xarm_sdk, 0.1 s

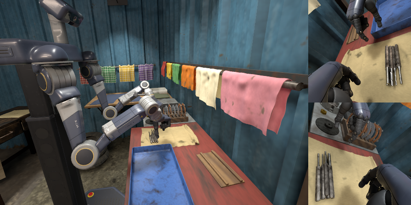R 481 -86 902, 6 7 -100, 56 82 10, 39, tips 15 9 125, 15 83 125, 6 43 74, -10 40 66, -21 39 59. L 482 123 901, 6 -8 -99, -51 85 -10, 41, tips 15 -8 125, 15 -83 125, 6 -44 74, -10 -40 66, -21 -39 60. Base. Camera 384 -801 1290, 9 95 -29, 99 -11 -5
right.set_servo_cartesian([481.2, -86.2, 901.8, 174.4, 0.5, 145.5])
right.set_gripper_position(349)
right.move_thumb(15.4, 8.7, 124.6)
right.move_index(15.3, 82.8, 125.2)
right.move_middle(6.0, 43.5, 74.2)
right.move_ring(-9.7, 39.8, 65.7)
right.move_little(-20.8, 39.0, 59.0)
left.set_servo_cartesian([481.7, 123.0, 901.5, -174.1, 0.4, -148.9])
left.set_gripper_position(362)
left.move_thumb(15.1, -7.5, 124.6)
left.move_index(15.3, -83.3, 125.4)
left.move_middle(5.9, -43.5, 74.4)
left.move_ring(-9.9, -40.3, 66.0)
left.move_little(-21.4, -39.1, 60.0)
base.move(0.0, 0.0, 0.0)

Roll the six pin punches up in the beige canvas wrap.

right.set_servo_cartesian([458.7, -84.2, 898.2, 175.2, 0.3, 151.6])
right.set_gripper_position(320)
right.move_thumb(15.4, 10.7, 124.6)
right.move_index(15.3, 79.8, 125.2)
right.move_middle(5.8, 43.5, 74.5)
right.move_ring(-9.8, 39.6, 65.8)
right.move_little(-20.5, 39.1, 59.2)
left.set_servo_cartesian([461.4, 121.2, 898.9, -174.8, 0.1, -155.4])
left.set_gripper_position(319)
left.move_thumb(15.1, -10.4, 124.6)
left.move_index(15.3, -78.2, 125.4)
left.move_middle(5.8, -43.5, 74.9)
left.move_ring(-10.5, -40.3, 66.0)
left.move_little(-21.1, -39.1, 60.4)
base.move(-0.2, 0.1, 0.0)
